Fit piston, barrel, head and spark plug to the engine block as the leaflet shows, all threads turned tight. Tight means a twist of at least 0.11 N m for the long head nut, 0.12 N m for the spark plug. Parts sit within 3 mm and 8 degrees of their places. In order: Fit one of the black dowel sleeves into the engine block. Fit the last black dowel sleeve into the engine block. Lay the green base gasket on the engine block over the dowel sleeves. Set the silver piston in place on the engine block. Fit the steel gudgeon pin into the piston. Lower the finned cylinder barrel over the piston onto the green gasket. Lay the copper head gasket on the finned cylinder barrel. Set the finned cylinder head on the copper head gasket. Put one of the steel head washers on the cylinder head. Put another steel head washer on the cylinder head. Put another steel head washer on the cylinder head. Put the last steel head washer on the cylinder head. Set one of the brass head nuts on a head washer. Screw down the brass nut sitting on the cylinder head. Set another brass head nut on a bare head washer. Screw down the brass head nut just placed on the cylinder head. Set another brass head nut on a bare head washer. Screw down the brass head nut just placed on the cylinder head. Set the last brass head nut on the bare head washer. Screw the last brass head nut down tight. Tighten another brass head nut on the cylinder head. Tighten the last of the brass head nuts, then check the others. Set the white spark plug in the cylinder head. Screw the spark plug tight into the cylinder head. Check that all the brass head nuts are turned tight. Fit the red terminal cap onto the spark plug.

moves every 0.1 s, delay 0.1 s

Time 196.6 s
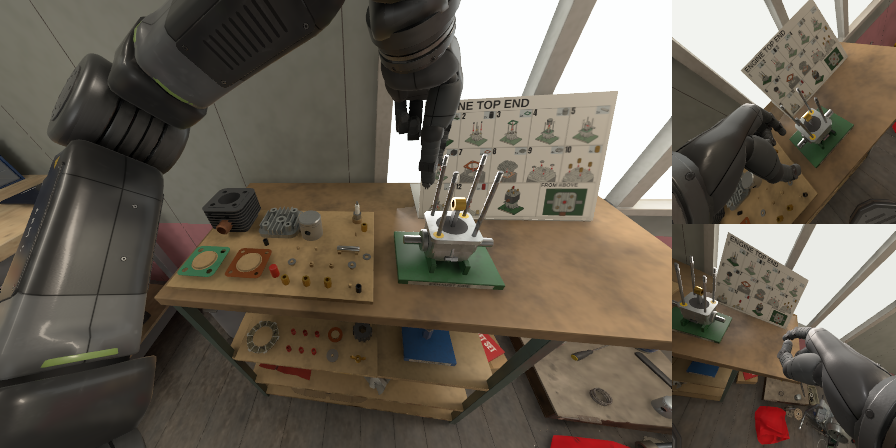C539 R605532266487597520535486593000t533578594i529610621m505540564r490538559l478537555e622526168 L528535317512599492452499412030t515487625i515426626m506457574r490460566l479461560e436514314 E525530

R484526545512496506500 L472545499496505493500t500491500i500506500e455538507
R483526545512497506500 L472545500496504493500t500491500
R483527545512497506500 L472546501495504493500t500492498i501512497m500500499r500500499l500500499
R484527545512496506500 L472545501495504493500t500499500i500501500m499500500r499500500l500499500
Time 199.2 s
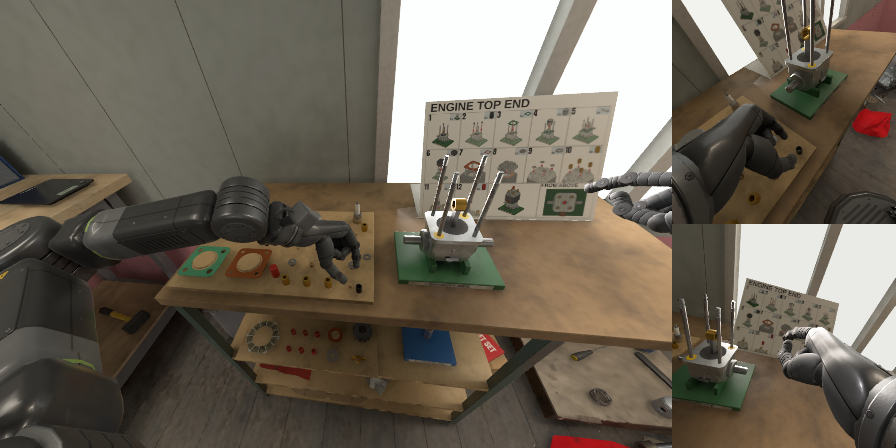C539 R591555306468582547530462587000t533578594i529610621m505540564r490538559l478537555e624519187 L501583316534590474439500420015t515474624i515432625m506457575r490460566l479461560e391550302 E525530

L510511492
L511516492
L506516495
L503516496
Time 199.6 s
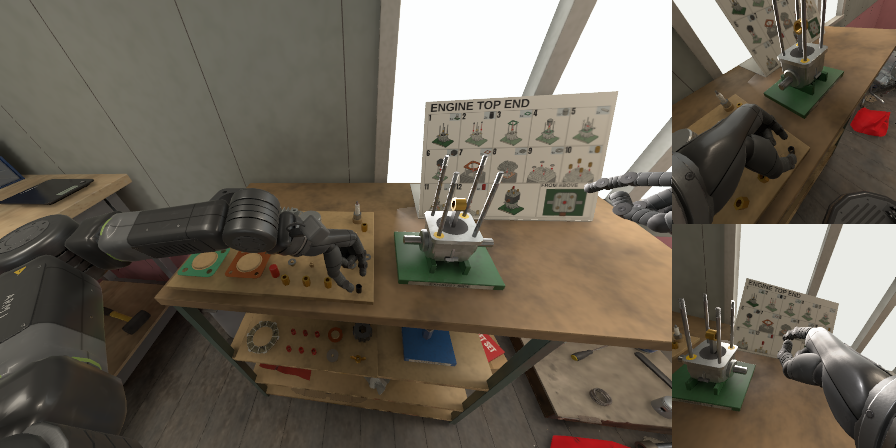C539 R591555306468582547530462587000t533578594i529610621m505540564r490538559l478537555e624519187 L505588314534590474439500421015t515474624i515432625m506457575r490460566l479461560e394551304 E525530

R499498499 L500514498
L499508499
hold
hold
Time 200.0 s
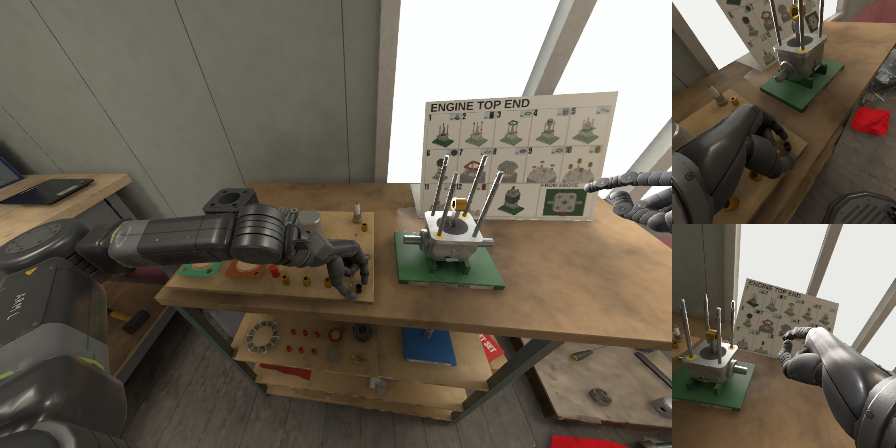C539 R591554306468582547530462587000t533578594i529610621m505540564r490538559l478537555e624519187 L505592313534590474439500421015t515474624i515432625m506457575r490460566l479461560e394553304 E525530

L500499499
hold
Lt500496500i500505500
hold
Lt500496500i500506500
Lt500497500i501506500
Lt500497500i501506500
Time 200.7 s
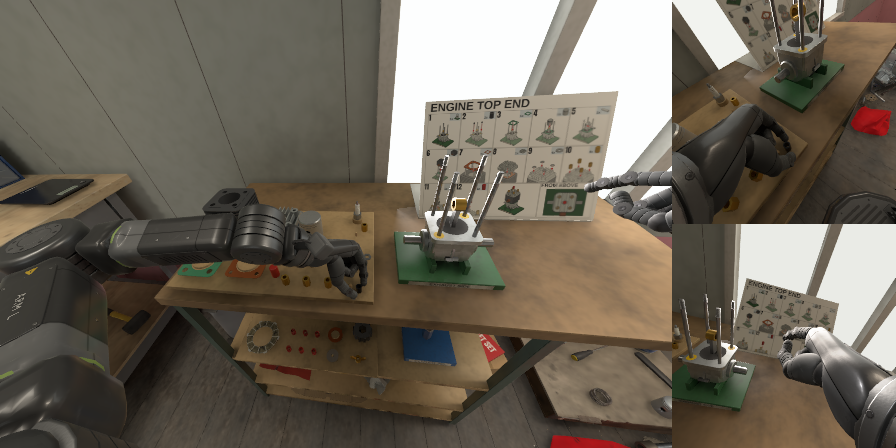C539 R591554306468582547530462587000t533578594i529610621m505540564r490538559l478537555e624519187 L505592313534590474439500421009t515471624i515437626m506457575r490460566l479461560e394553304 E525530

Lt500497500i501506500
Lt500497500i500506500
Lt499497501i500506500
Lt500499500i500503499
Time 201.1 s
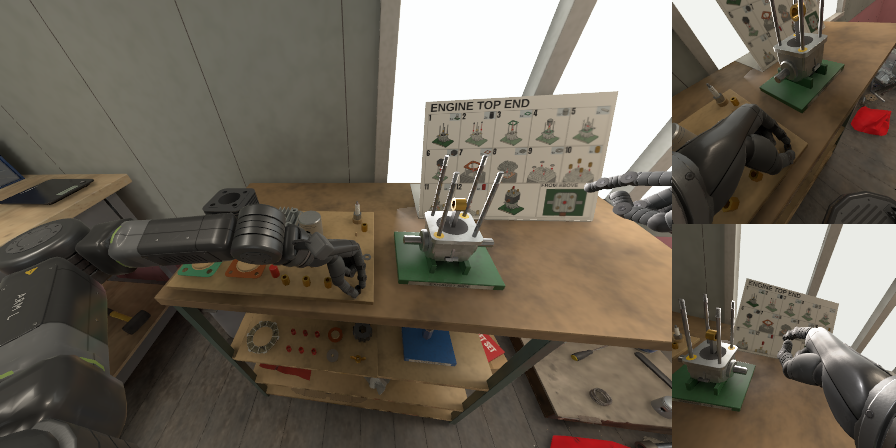C539 R591554306468582547530462587000t533578594i529610621m505540564r490538559l478537555e624519187 L505592313534590474439500421002t515468624i516444626m506457575r490460566l479461560e394553304 E525530

Lt500494498i501507497m500500498r500500498l500500498
Lt501489496i502510495m500500497r500500497l501500497
Lt502486496m500500497
Lt502483495i502512495m500500497r500500497l501499497
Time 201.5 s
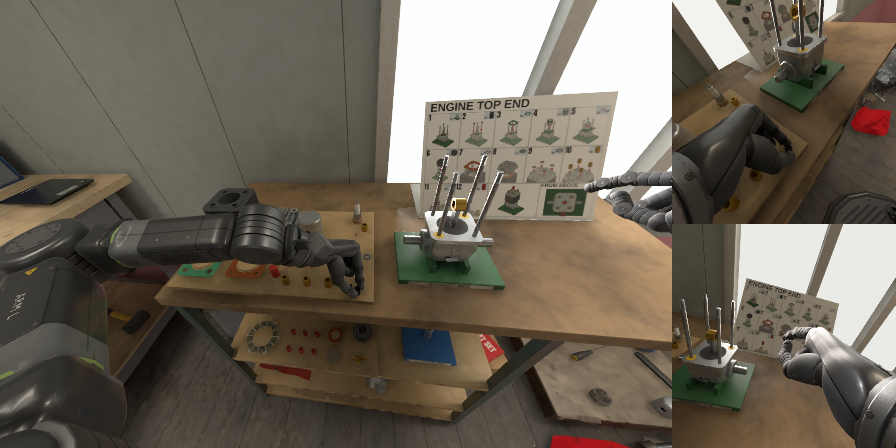C539 R591554306468582547530462587000t533578594i529610621m505540564r490538559l478537555e624519187 L505592313534590474439500421001t515468624i516446626m506457572r490460564l479461558e394553304 E525530

Lt502485496m500500497r500500497
Lm500500497l500500498
Lt502488497i503515495m500500497r500500497l500500498
hold
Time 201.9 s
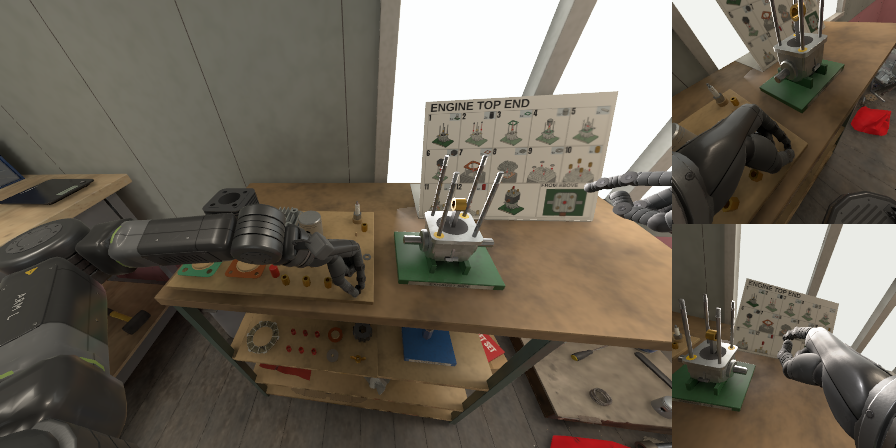C539 R591554306468582547530462587000t533578594i529610621m505540564r490538559l478537555e624519187 L505592313534590474439500421000t515466624i516445626m506457569r490460561l479460555e394553304 E525530

L499497499m501500497r500499497l500499498
L499489499
L500480500500499500500t502486496m500500497r500499498l500499498
L504472501500497500500
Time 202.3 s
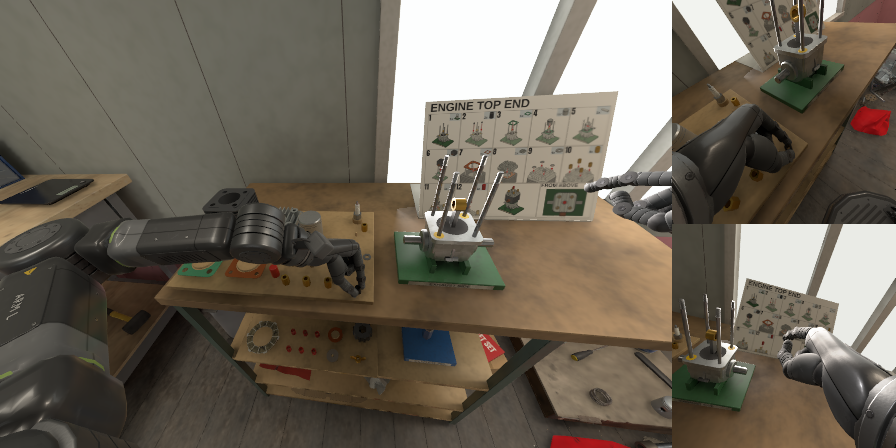C539 R591554306468582547530462587000t533578594i529610621m505540564r490538559l478537555e624519187 L505591313534590474439500421000t515467625i518446626m507457566r490459558l478459553e394553304 E525530

L508469502500495500500e511486509
R500499499 L514462504500493500500m500499499r500499499l500499499e518481514
L518455505500491500500
L520451505500489500500
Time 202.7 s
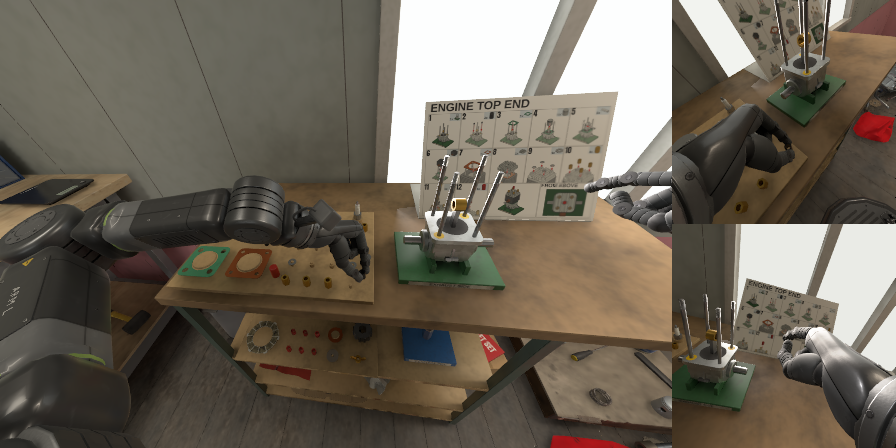C539 R591554306468582547530462587000t533578594i529610621m505540564r490538559l478537555e624519187 L509577315536590477445500416001t515466625i518446626m506456563r490459556l478458551e401545309 E525530

L520451505501489500500t503486496m500499499r500498499
L520450505501489500500
L520450506500489500500e534468511
L520450506500488500500e535466507
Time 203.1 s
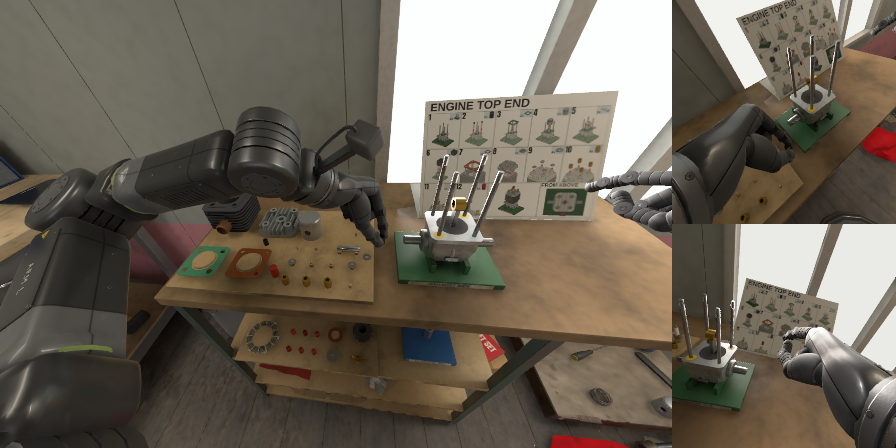C539 R591554306468582547530462587000t533578594i529610621m505540564r490538559l478537555e624519187 L517557318539591483459500409001t515466625i518445626m506455562r490457555l478458551e414534315 E525530

Re502504500 L521451506500488500500e535465504
L525454507500488500500e539467502
L530462509500489500500e543471501
L537474512501490500500e545475500
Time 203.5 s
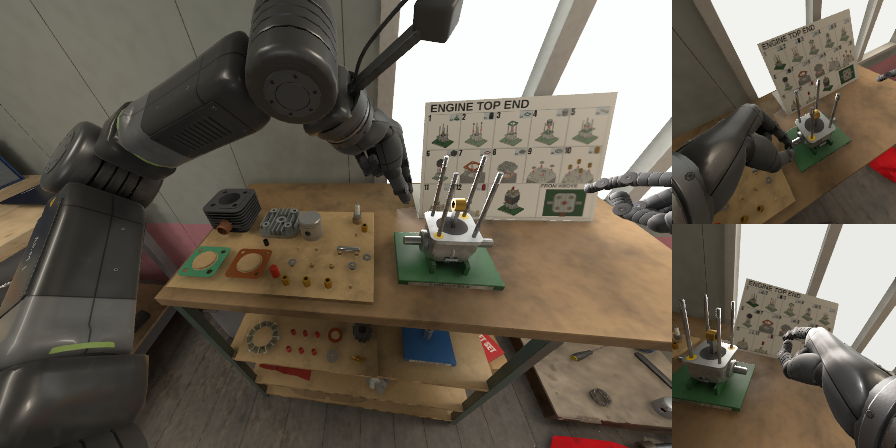C539 R591554305468582547530462587000t533578594i529610621m505540564r490538559l478537555e625520187 L527538321541591489474499403001t515466625i518445626m506455562r490457555l478458551e430521316 E525530

L540486513501491500500
L534496511500493500500
L525498508500495499500
L512499504
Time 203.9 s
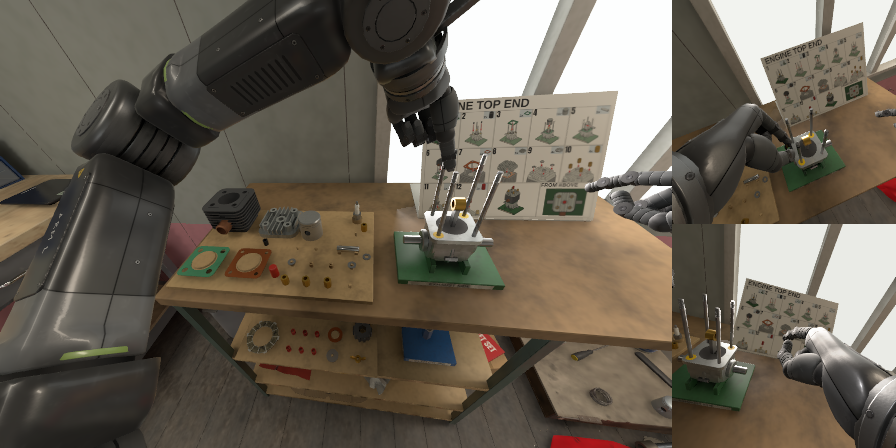C539 R591554306468582547530462587000t533578594i529610621m505540564r490538559l478537555e624520187 L541533326541591493485499401001t515466625i518445626m506455562r490457555l478458551e442516316 E525530

L503499501
Lt504486496
hold
hold
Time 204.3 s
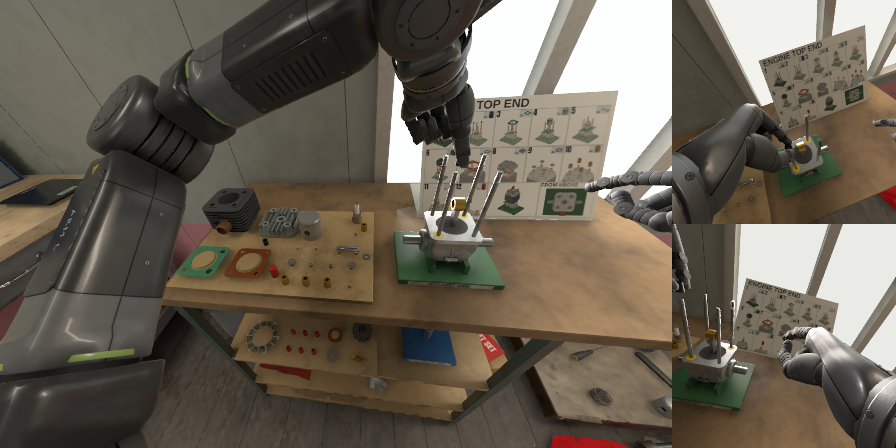C539 R591554305468582547530462587000t533578594i529610621m505540564r490538559l478537555e624520187 L544533327542591494487500401001t516466625i518445626m506455562r490457555l478458551e446516316 E525530

hold
hold
hold
L497499500
hold
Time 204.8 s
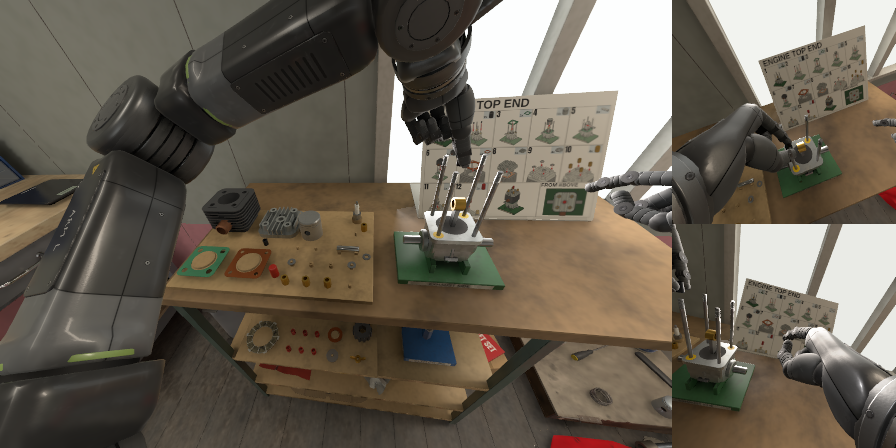C539 R591554305468582547530462587000t533578594i529610621m505540564r490538559l478537555e624520187 L544533327542591494487500401001t517466625i518445626m506455562r490457555l478458551e446516316 E525530

hold
hold
L498503499
L497507499
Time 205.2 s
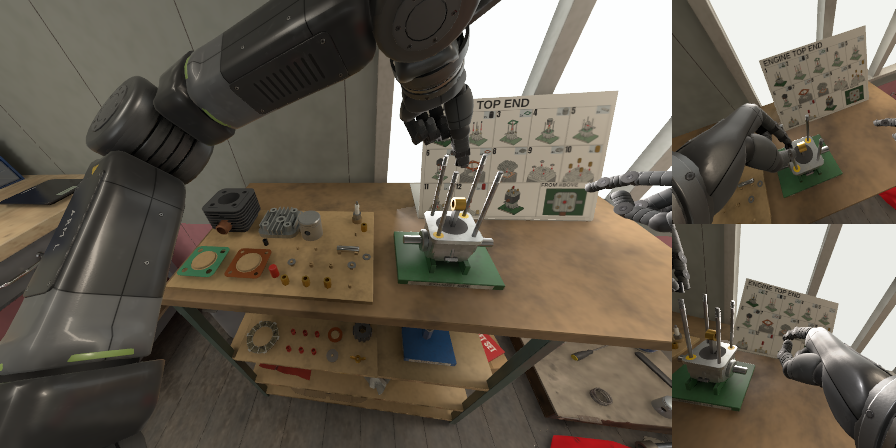C539 R591554305468582547530462587000t533578594i529610621m505540564r490538559l478537555e624520187 L544534327542591494487500401001t517466625i518445626m506455562r490457555l478458551e445516316 E525530

L497509499
L497508499
L498507500
L498507500
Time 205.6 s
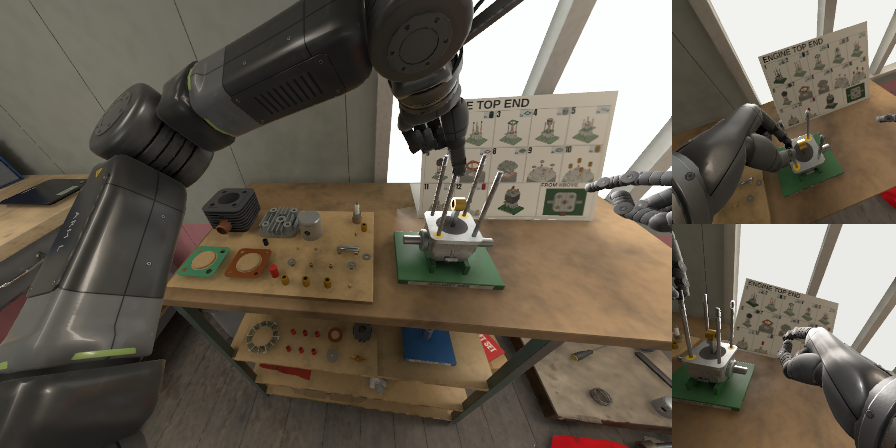C539 R591554305468582547530462587000t533578594i529610621m505540564r490538559l478537555e624520187 L543537327542590494487500401001t517466625i518445626m506455562r490457555l478458551e445518317 E525530

L499507500
hold
Lt500487496i501514495
hold
